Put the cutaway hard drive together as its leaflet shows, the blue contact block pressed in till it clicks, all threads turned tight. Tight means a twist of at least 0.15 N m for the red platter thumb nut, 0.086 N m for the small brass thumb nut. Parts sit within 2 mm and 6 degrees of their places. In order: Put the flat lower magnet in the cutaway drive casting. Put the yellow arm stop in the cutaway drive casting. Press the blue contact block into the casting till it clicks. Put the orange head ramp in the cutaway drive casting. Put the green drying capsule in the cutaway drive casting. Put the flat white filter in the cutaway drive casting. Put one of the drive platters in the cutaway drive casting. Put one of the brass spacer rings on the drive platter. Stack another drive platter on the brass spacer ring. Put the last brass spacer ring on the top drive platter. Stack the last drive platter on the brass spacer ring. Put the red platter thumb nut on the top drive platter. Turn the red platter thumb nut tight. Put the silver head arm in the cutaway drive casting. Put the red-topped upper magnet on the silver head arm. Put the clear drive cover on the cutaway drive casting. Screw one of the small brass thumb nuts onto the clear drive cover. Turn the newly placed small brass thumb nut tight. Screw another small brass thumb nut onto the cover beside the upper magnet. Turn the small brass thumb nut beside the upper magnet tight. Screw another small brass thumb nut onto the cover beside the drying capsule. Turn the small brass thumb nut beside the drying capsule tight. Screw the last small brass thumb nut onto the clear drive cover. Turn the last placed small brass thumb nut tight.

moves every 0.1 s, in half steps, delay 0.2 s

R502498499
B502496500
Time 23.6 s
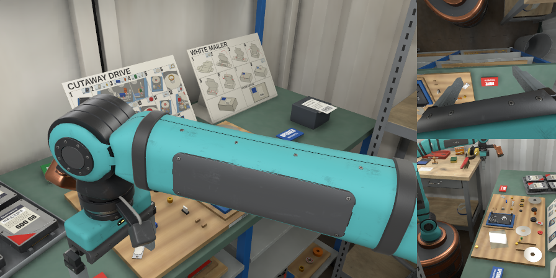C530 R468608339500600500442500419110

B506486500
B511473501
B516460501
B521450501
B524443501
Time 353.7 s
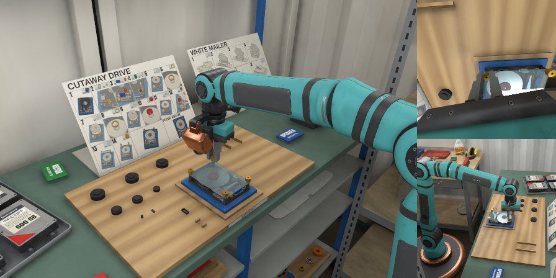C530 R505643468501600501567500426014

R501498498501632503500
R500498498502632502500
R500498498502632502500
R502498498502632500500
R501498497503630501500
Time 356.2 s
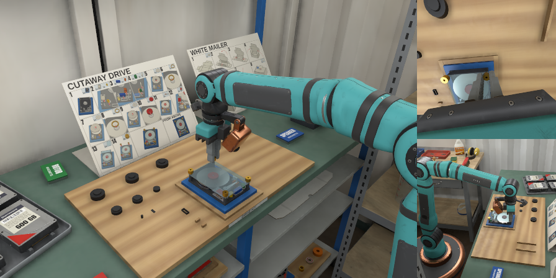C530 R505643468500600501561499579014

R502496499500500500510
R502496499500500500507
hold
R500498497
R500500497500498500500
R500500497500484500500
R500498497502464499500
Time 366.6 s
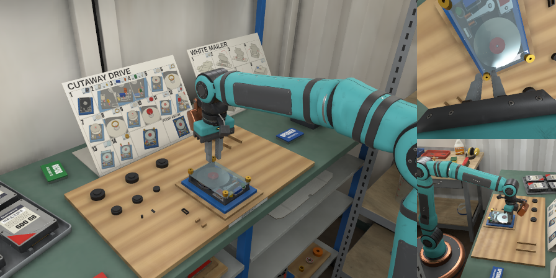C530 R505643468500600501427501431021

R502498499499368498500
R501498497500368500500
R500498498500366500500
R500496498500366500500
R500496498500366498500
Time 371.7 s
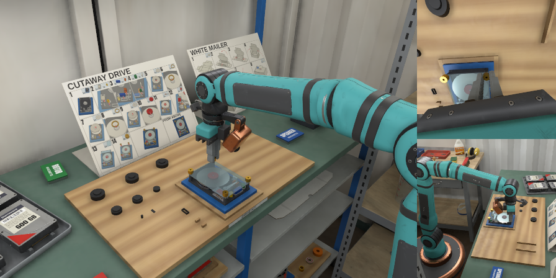C530 R505643468500600501561499579014

R502496499500500500510
R502496499500500500507
hold
R500498497
R500498497500498500500
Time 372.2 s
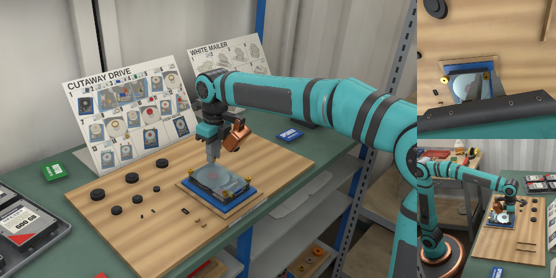C530 R505643468500600501561499579021

R500498497500484500500
R502498499500464500500
R502498499500428500500
R501498497499396498500
R501498497499374498500
R499498498499368498500
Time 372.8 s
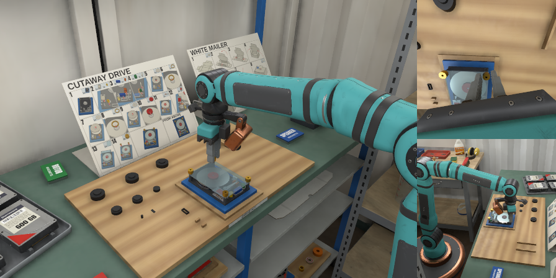C530 R505643468500600501536499593021

R502498498500366500500
R500498498500366500500
R501498498500366500500
R501498498500368500500
R501498499500368500500
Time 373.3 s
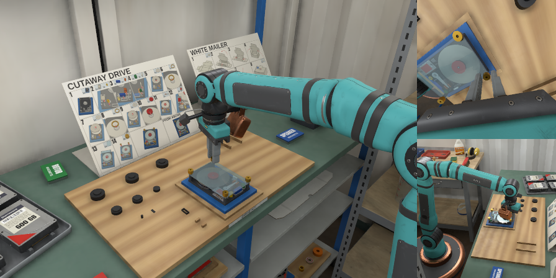C530 R505643468501600500431500572021

R501498497500368500500
R501496497500366500500
R502496498500366500500
R502496498500366500500
R500498498500366500500
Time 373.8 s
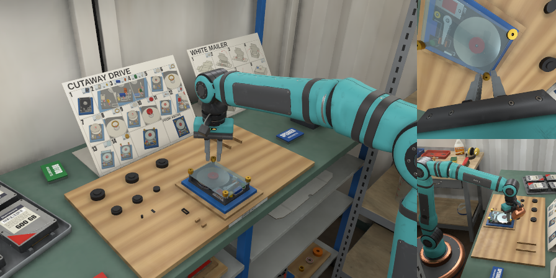C530 R505643468501600501401501487021

R501498498500366500500
R501498498500368500500
R502498499500368500500
R501498497499368498500
R501498497499366498500
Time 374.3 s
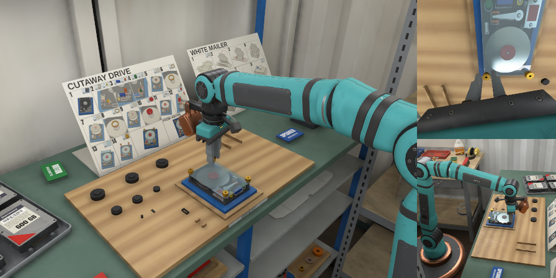C530 R505643468500600501461501408021

R502496498500366498500
R502496498500368500500
R501498498498378499500
R501498498498416499500
hold
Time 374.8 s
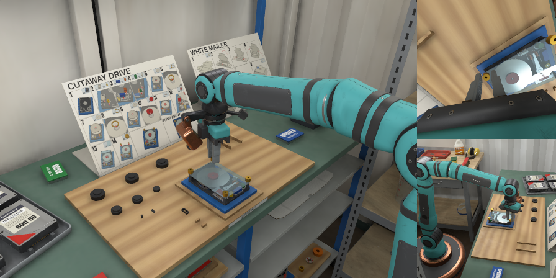C530 R505643468500600501560501420021

R502496499500490500500
R500498497500500500494
hold
hold
R502498499500500500495
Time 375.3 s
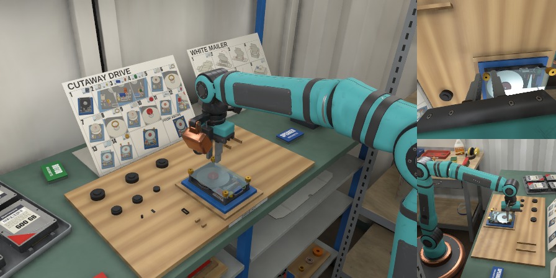C530 R505643468500600501579500439015

hold
R502498499500500500495
R502498499500508500500
R502498499501546502500
R502498499501590502500
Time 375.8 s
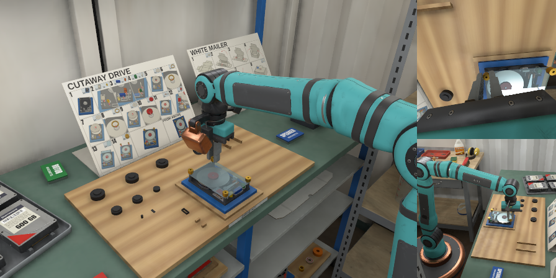C530 R505643468501600501578500438014

R501498499501622501500
R501498498502632501500
R501498498502634501500
R500498498502634500500
R502498498502634502500
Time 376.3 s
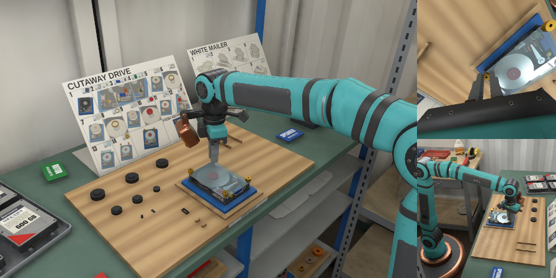C530 R505643468501600501505501400014

R502498498502632502500
R501498497503632501500
R502496499500632500500
R501496499501634501500
R501496498502634501500
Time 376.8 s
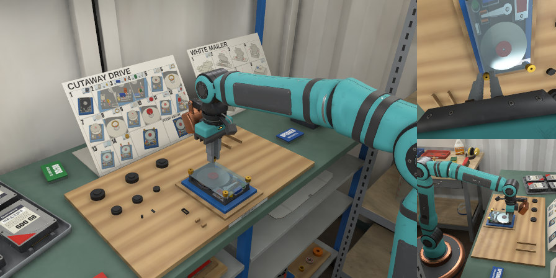C530 R505643468500600500411500454014

R501496498502634501500
R500496498500634500500
R502496498500634500500
R501496498500634500500
R501496497501632502500
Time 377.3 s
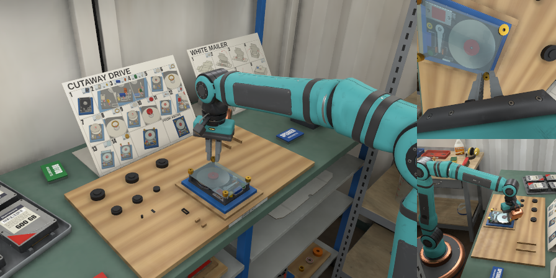C530 R505643468500600501411500545014

R500496497501632502500
R501496498502632501500
R501496498500630500500
R501496498500614500500
R500496498500590500500
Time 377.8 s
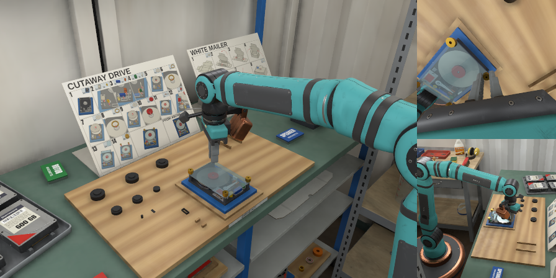C530 R505643468500600501493499600014

R502496498500554502500
R501496498500526502500
hold
hold
hold
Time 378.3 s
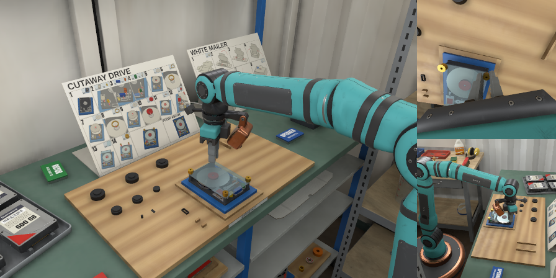C530 R505643468500600501534499594015

R501498497499500498510
R501498497500500500506
hold
hold
R501486497500500500540
R501470497500500500540
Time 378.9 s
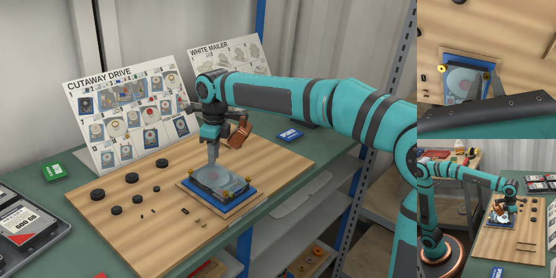C530 R505643468500600501534499594021

R501444497500500500540
R499422498500500500529
R499404498
R501398497
R501406497
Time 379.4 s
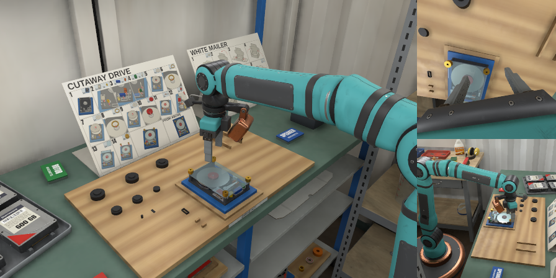C530 R505633468500600501535499594080

R501424497
R501448497
hold
hold
hold
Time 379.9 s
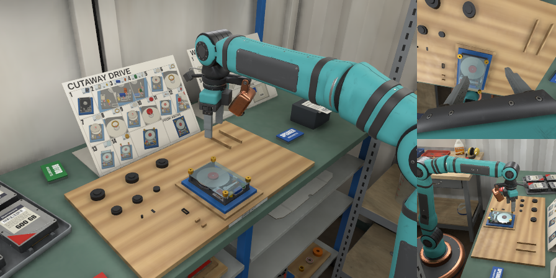C530 R505616468500600501535499594080

R499498498
hold
hold
hold
hold
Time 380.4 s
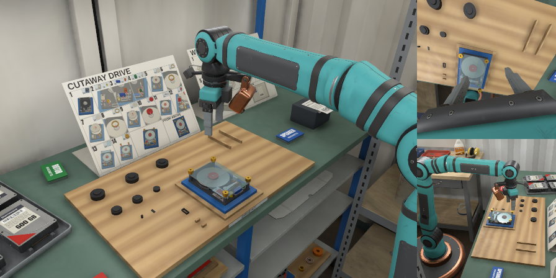C530 R505616468500600501535499594080

hold
hold
hold
hold
hold
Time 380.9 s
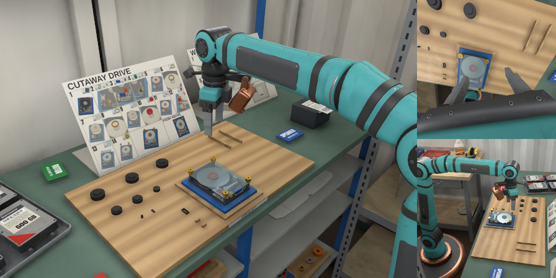C530 R505616468500600501534499594080

done
